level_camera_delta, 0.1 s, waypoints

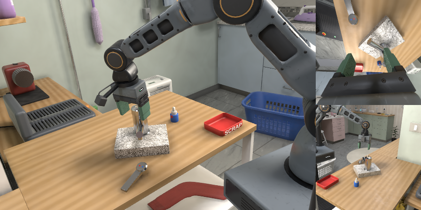R -103 361 752, 8 99 11, -82 1 57, 73. Camera 546, -3 42 91, 100 8 0

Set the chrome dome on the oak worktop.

R493491568492500506500
